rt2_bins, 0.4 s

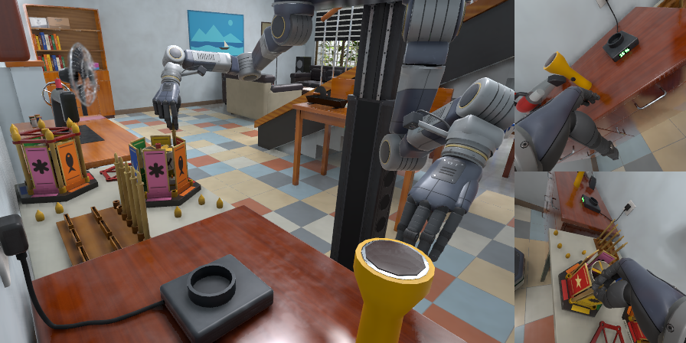R 405 -410 940, 2 3 -100, 64 76 3, 0, tips 15 44 123, 24 52 125, 6 51 125, -10 41 60, -21 41 55. L 350 379 894, 0 0 -100, -100 0 0, 96, tips 15 12 123, 21 -106 124, 4 -106 125, -13 -107 122, -28 -104 102. Base. Camera 829 547 1181, -59 -72 -37, -78 63 1

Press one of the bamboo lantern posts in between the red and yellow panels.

0 128 130 123 128 128 128 254 128 128 128 128 128 128 128 128 128 128 128 128 128 128 128 128 128 128 128 128 128 0 128 128 128 128 128 128 128 128 128 128 128 128 128 128 128 128 128 128
